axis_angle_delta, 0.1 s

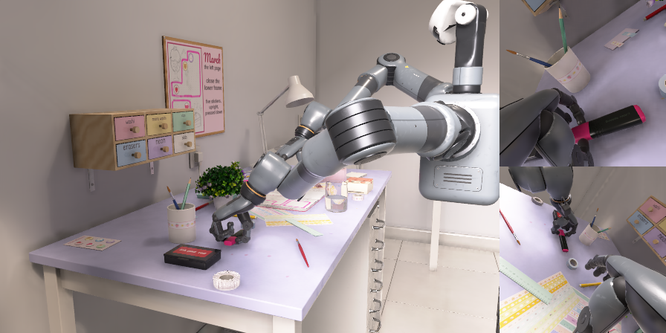R 505 38 112, 0 0 -100, 55 83 0, 96, tips 17 -28 114, 31 120 115, 6 121 116, -19 120 112. L 531 332 4, 0 -1 -100, -91 -42 1, 9, tips 17 -28 107, 25 -63 109, 6 -45 64, -13 -42 57. Base. Camera -32 1160 376, 51 -84 -17, -86 -52 -2

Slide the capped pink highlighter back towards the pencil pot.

right position: 0.0 0.0 0.0; thumb: 0.0 -0.1 0.1; index: 0.0 0.0 0.0; middle: 0.0 0.0 0.0; ring: 0.0 0.0 0.0
left position: 1.5 0.3 -0.2; rotation: 0.36 -0.40 0.85 0.4; gripper: 0.0; thumb: 0.1 -0.6 -0.2; index: -0.1 0.8 -0.3; middle: 0.0 0.0 0.0; ring: 0.0 0.1 0.0
